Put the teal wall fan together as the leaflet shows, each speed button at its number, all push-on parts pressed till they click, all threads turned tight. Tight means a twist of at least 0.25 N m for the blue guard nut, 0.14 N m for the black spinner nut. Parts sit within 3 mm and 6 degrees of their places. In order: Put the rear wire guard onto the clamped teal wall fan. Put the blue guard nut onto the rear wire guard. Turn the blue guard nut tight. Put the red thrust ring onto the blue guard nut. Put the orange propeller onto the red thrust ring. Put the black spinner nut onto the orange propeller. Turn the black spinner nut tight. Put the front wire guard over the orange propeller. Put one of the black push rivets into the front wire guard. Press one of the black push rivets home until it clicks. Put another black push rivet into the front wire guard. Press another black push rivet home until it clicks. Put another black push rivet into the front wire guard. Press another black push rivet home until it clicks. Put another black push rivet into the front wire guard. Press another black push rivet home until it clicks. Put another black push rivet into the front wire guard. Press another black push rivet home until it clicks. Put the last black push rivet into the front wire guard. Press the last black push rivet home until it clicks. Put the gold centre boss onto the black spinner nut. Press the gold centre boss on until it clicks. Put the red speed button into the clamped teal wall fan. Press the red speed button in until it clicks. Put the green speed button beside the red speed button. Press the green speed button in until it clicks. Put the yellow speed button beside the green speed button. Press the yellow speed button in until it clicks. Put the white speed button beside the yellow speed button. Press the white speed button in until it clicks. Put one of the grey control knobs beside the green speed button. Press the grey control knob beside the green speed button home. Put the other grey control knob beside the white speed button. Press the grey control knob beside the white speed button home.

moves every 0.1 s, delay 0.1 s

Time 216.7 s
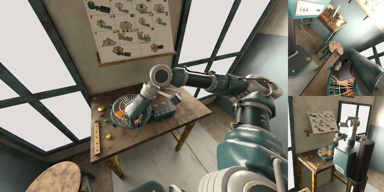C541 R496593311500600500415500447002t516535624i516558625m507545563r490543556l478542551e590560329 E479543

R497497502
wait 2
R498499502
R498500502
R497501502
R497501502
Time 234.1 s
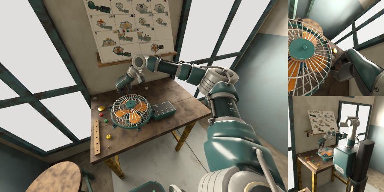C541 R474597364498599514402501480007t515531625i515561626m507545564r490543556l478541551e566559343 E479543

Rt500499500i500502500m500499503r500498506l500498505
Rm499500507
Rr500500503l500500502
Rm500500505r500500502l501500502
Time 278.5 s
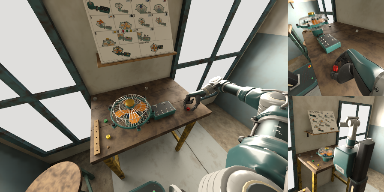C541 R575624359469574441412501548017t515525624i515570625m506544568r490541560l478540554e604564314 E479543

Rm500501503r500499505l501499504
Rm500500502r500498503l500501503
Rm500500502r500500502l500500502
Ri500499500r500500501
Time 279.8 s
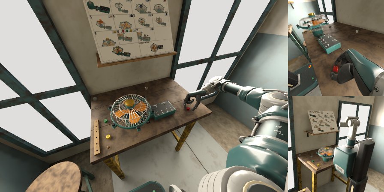C541 R575621359469574440412501548018t515524624i515570625m506543574r490540566l478539560e604564313 E479543

R501478502506500498500
R499482501512500494500
R498487500518500491500
R497492499523499488500
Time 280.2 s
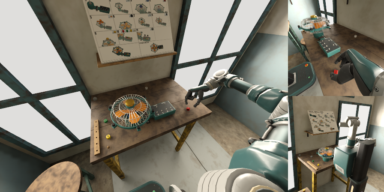C541 R575612359475585453412501548020t515523624i515571625m506543574r490540566l478539560e610562303 E479543

R497496498525499487500
R497498498526500486500
R497499498527500486500
R496501498527499486500e517520419
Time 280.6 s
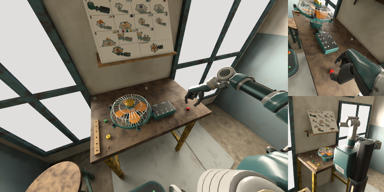C541 R575611359494599488412500548020t515523624i515571625m506543574r490540566l478539560e617564289 E479543

R496503498527499486500e512523421
R496504499526500486500
R497506499525500486500
R498510500521500488500
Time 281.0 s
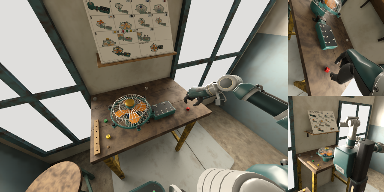C541 R574612359511597521412500547020t515523624i515571625m506543574r490540566l478539560e619568278 E479543

R499514501516500491500
R499519502510500495500
R499521503
R498515504501499500500
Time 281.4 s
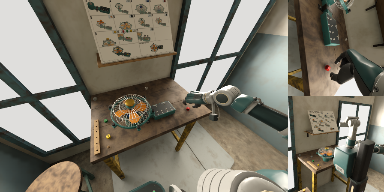C541 R574617359521589540412500547020t515523624i515571625m506543574r490540566l478539560e620569270 E479543

hold
hold
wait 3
R498506503
R499509503500499500500
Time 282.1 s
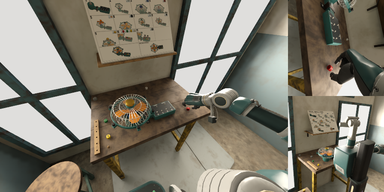C541 R574619359521589541411500546020t515523624i515571625m506543574r490540566l478539560e620569270 E479543

R499513504500498500500
R498514504
R497513503
R498509503e499512449
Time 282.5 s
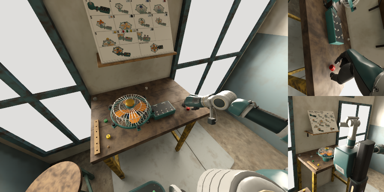C541 R575623359521588542410500545020t515523624i515571625m506543574r490540566l478539560e620569270 E479543

R498506503
hold
hold
hold
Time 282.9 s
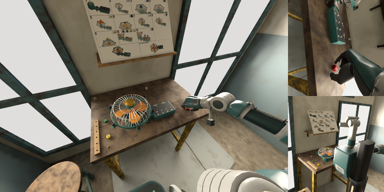C541 R575625359521588542410500545020t515523624i515571625m506543574r490540566l478539560e620570270 E479543

hold
Rt500501500i500498500
Rt500504500i500496500
hold
R497502503i500496500
Rt500503500i500496500
Ri500496500
Rt500503500i500496500
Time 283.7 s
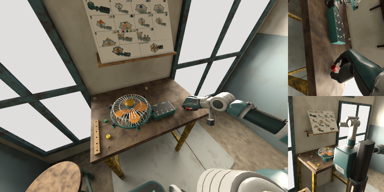C541 R574625359521588542410500545012t515528624i516565625m506543574r490540566l478539560e620570270 E479543

Rt500503500i500496500
Rt500503500i500495500
Rt500501500i500499500
Rt500504499i500495498m500500499l501500499
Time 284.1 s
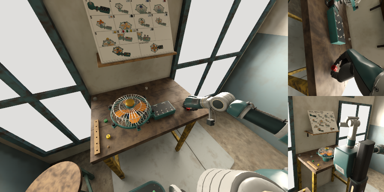C541 R574625359521588542410500545008t515530624i516562626m506543574r490540566l478539560e620570270 E479543

Rt501509498i502490497m500500497r500500497l501500498
Rt501513496i502487495l501500497
Rt501513496i502488496m500500497r500500497
Rt501514496i502488496m500500497r500500497l501500497
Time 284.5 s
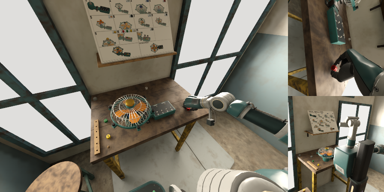C541 R574625359521588542410500545006t515530624i516560625m506543572r490540563l479539557e620570270 E479543

Rm500500497r500500497
Rm500500497r500500497l500501498
Rm500500497r500501497l500500498
hold
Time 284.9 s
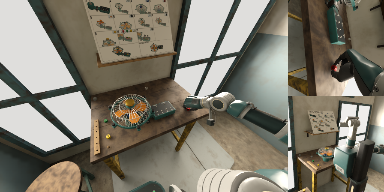C541 R574625359521588542410500545006t515531624i516560625m506544568r490540560l479539555e620570270 E479543

Rm500500497r500501498l500501498
hold
hold
R498497502t502514496m500501498r500501499l500501499
R498491502
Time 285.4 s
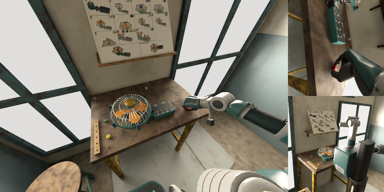C541 R574625359521588542410500545006t515531624i516560625m507544564r490541557l478540552e620570270 E479543

R498486503498500501500
R499484503496500502500t503513496r499501499l500501499
R500485503491500504500
R501489504486500507500
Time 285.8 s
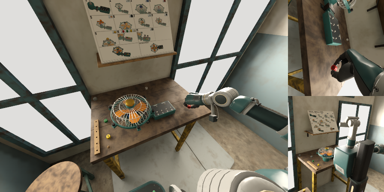C541 R574617359519591537411500545007t516531624i516560625m507545563r490542556l478542551e620568272 E479543

R501493505483500509500
R501496506482501510500
R501498506481501510500
R501500506480501510500
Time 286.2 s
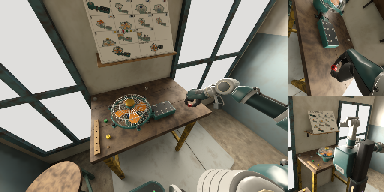C541 R574615359509598517411500545007t516531624i516560625m507545563r490542556l478542551e619567278 E479543

R501500506480500511500
R502501506481500511500
R502501506481501511500
R502502506481501510500
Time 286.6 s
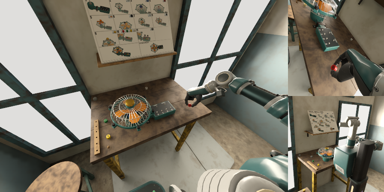C541 R574615360493599487411500546007t516531624i516560625m507545563r490542556l478542551e616564290 E479543

R501503507480500510500
R501505507481500510500
R502510507483500509500
R502515505487500507500
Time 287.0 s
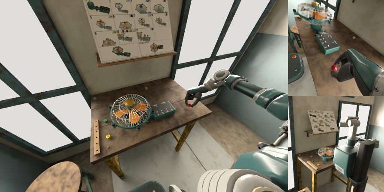C541 R574616360480591462412500547007t516531624i516560625m507545563r490542556l478542551e612563301 E479543

R502520504491500504500
R501520503
R501514503
hold
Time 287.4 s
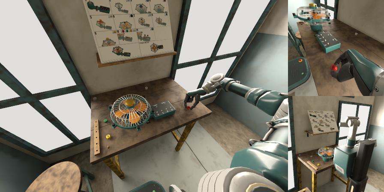C541 R574623360477587456412501547007t516531624i516560625m507545563r490542556l478542551e609563305 E479543

hold
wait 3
R502502504499500501500
hold
hold
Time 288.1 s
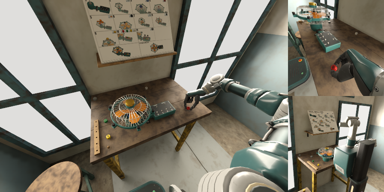C541 R574623360477587456412501547007t516531624i516560625m507545563r490542556l478542551e609563306 E479543

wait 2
R501502503
R501503503
R501504503
R501505503
hold
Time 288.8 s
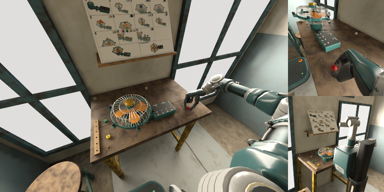C541 R574624360477587456412501547007t516531624i516560625m507545563r490542556l478542551e609563306 E479543

R500502503
hold
R501501503
hold
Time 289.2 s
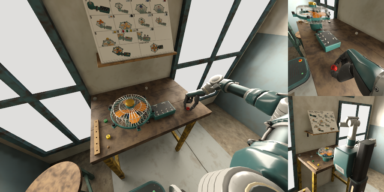C541 R574624360477587455412501547007t516531624i516560625m507545563r490542556l478542551e609563306 E479543

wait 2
Rt501512497i501489497r500501500
R502501503t500506499i500495499
Rt500499500i500500499r500499500
Ri500501500r500499500
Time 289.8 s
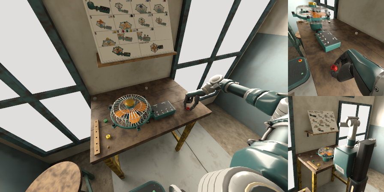C541 R574624360477587456412501547007t516531624i516561626m507545563r490543556l478542551e609563306 E479543

R501502503t500498500i500501500
Rt500498500i500502500
Rt500496500i500503500
Rt500495500i500506500m500499505r500499504l501498504
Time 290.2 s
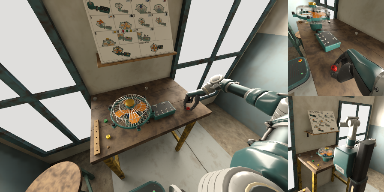C541 R574624360477587456412501547011t516529624i516563625m507545563r490542556l478542551e609563306 E479543

Ri500506500m500499506l500499503
Ri499504500m500500506r500499507l501498506
Rm500500506l500499503
Rm500500505r500499504l500500503
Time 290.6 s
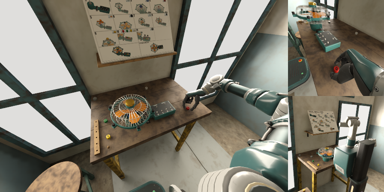C541 R574624360477587456412501547018t515524624i516570625m507544569r490541561l478540555e609563306 E479543

Rr500500502l500500502
Rr500500502
Rm500500501
Rl501500501
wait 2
R501492503
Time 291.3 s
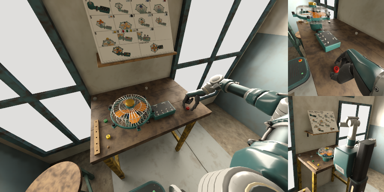C541 R574624360477587456412501547018t515524624i515570625m507543574r490540566l479540559e609563306 E479543

R501481503500500500500t500499500i500501500
R501475502502498500500
R501477502505494501500
R501482502511487501500
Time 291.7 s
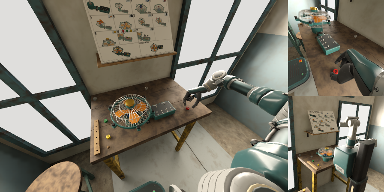C541 R574616360478588457411500546020t515523624i515571625m507544574r490540566l479540559e610563304 E479543

R501488502517481501500
R500493502522475499500
R500496502524472498500
R500498502522471496500
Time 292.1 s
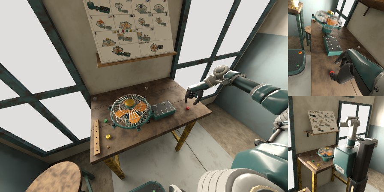C541 R575611361490597480401492512020t515523624i515571625m507544574r490540566l479540559e611562303 E479543

R501501502519474495500
R500508503513480495500
R500516502508487497500
R500522503503494499500
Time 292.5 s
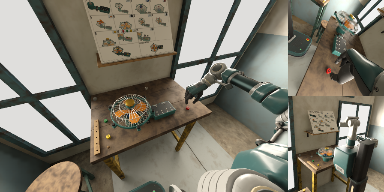C541 R575613361499600498401499483020t515523624i515571625m507544574r490540566l479540559e611562303 E479543

R501524503501498500500
R501517503
hold
hold
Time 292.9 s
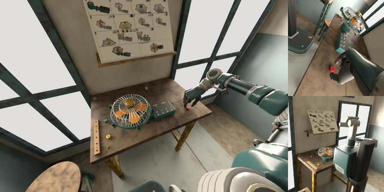C541 R575620361500600500402500479020t515523624i515571625m507544574r490540566l479540559e611562303 E479543

hold
R500503503
R500506504499500500500
R500509504
R501511504499501499500t500502500i500497500
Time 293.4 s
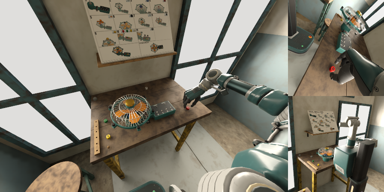C541 R575621362500600500402500479020t515523624i515571625m507544574r490540566l479540559e611563304 E479543

R501510503t500504500i500495500
R501507503t500504500i500495500
Rt500504500i500495500
Rt499503500i500495500
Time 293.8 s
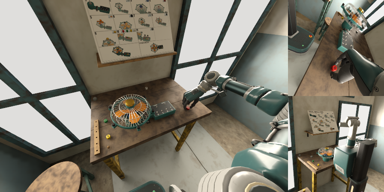C541 R575624362501600500402501480014t515527624i515566626m507544574r490540566l479540559e610563304 E479543

Rt499503500i500495500
Rt500504500i501494500
Ri500494500
Ri500496499
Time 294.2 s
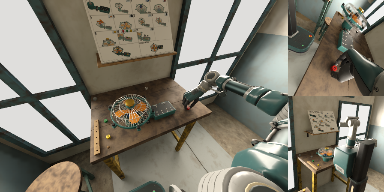C541 R575624362501600500402501480008t515529625i515561626m507544574r490540566l479540559e610563304 E479543

Rt501509497i502490496m500500498r500500498l500500499
Rt502516495i503485494m500500497r500500497l500500497
Rt502517494i503485494m500500497r500500497
Rt501518494i502484494m500500497r500500497l501501498
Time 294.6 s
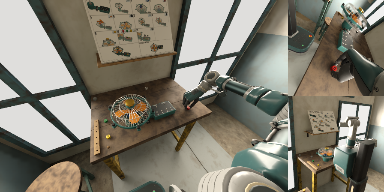C541 R575624362501600500402501480007t515530624i516559625m507544572r490540564l479540557e610563304 E479543

R500497503t502517495m500500497r500500497l501501498
R500488502m500500497l501501498
R495481501500502501500m500500497r500500497l500500498
R487478499499506501500
